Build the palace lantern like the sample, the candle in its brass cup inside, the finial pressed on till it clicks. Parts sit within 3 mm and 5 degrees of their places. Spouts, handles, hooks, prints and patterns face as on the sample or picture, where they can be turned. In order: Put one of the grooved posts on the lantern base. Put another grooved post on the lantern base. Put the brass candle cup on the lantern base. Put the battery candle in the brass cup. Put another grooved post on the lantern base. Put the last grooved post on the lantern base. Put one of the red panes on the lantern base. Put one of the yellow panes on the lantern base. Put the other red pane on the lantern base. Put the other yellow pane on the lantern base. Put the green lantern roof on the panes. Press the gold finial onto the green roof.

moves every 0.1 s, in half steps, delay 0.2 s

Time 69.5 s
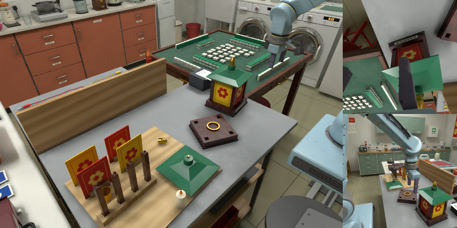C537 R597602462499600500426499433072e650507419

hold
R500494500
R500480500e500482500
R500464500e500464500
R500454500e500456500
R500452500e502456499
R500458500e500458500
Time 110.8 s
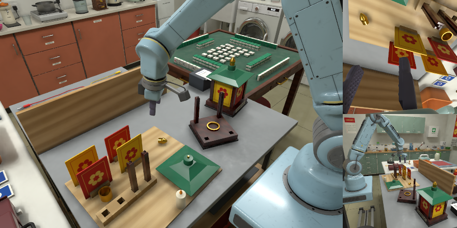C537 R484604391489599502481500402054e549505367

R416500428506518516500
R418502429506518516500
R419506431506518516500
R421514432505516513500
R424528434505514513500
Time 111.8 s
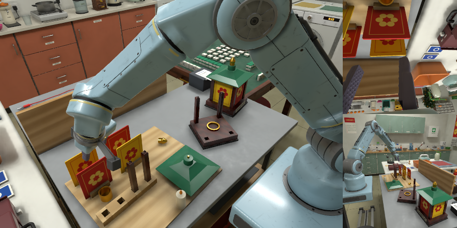C537 R442615354467593517452499412054e525521339

R502600501
R502584501
R502566501
R502550501
R500536500
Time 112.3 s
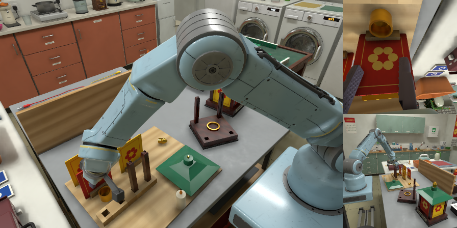C537 R441642353467593517452499412054e513535336

R500520500
hold
hold
hold
hold
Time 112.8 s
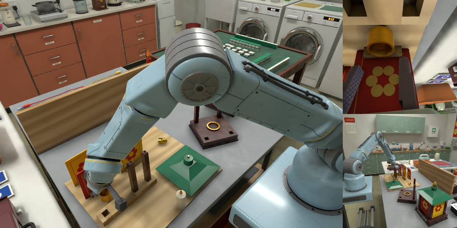C537 R441650354467593517452499412054e509541335

R500510503
R501520506
R501534506
R502540504
R502536504
R502524504500500500460
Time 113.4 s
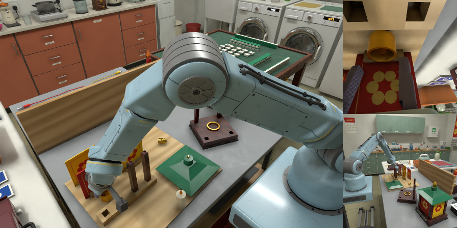C537 R441653354466593517452499412054e508544336

R500510503500500500460
R502504501500500500460
R502502501500500500460
R502502501500500500490
R502502501500500500490
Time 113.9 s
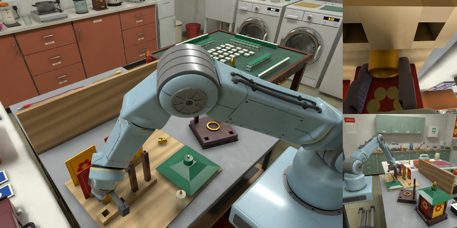C537 R441660355466593517452499412038e506547336

R502502501500500500490
hold
R500502500
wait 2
R500490500
R500476500
R500450500
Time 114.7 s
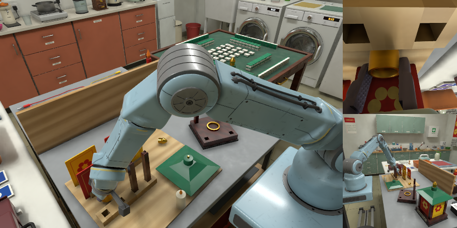C537 R441660355466593517452499412038e506547336

R500428500
R500406500
R500396500
R500390500
R500388500501500498500
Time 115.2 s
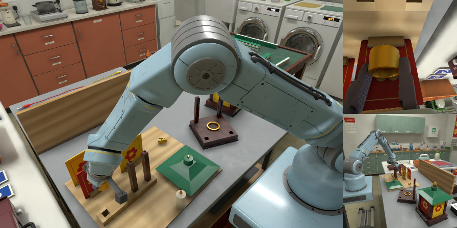C537 R441642355466593517452499412038e512537337

R503388502
R510394510500502500500
R531414532500510500500
R556434552500518500500
R571458565500524500500
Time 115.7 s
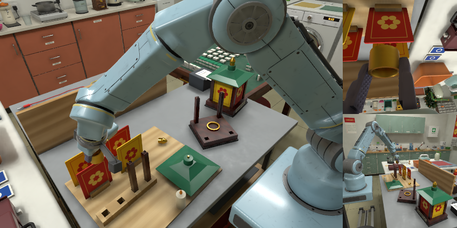C537 R444613357467593518451499413038e525521339

R580476571500526500500
R582490575500528500500
R583496576501530498500
R583498576501530498500
R584498575500530500500
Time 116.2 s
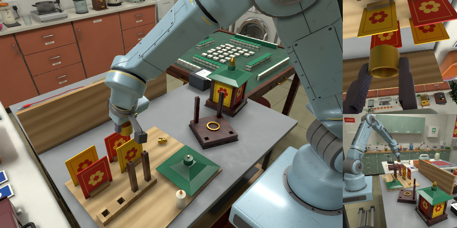C537 R463605375472593525432499427038e538509343

R584498575500530500500
R584500575501530498500
R582502575501528498500
R582502575500528500500
R583504573500528500500
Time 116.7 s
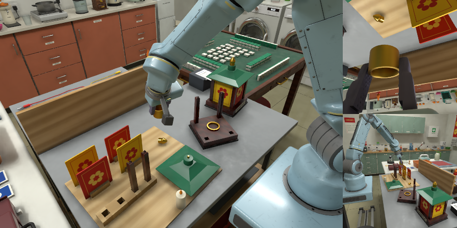C537 R486605395480593532414499448038e547504347

R584508572501530498500
R583514573501530498500
R580520571500528500500
R578530570500528500500
R576538566500530500500
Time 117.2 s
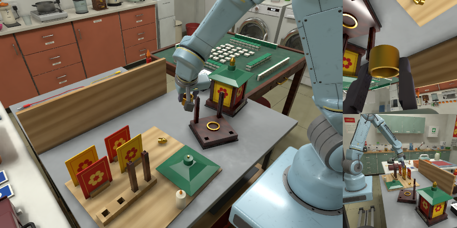C537 R508608415489593536404499473038e551502354

R574548565500530500500
R570560560500530500500
R561572553501528498500
R550584543501528498500
R538590532500526500500
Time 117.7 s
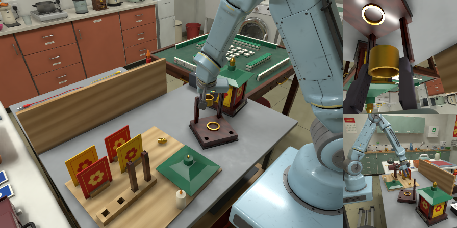C537 R528621433499593537400499500038e546506368

R527588521500522500500
R516576512500516500500
R507558505500508500500
R503540500
R500526500
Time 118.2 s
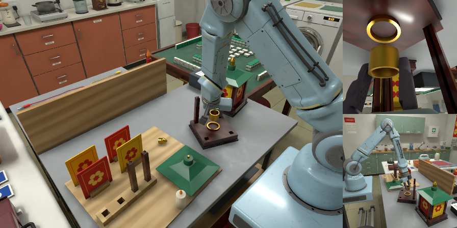C537 R536643440507593537402499520038e533522385

R500510500
R500502500500502500500
hold
hold
R502506501
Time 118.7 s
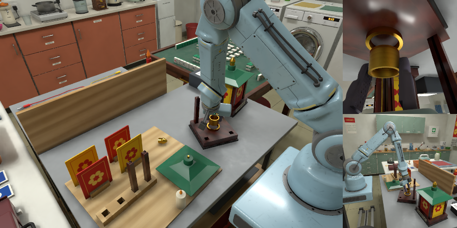C537 R536648440507593537402499521038e530527388

R502512501
R502514501
R500514500
R500516500
R500514500
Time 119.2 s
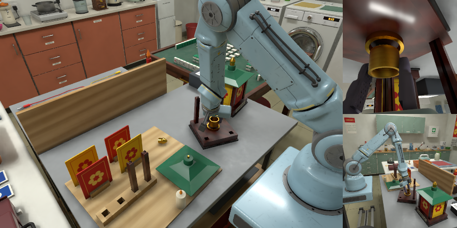C537 R536650440507593537402499521038e529528390

R500512500
R500510500
hold
hold
hold
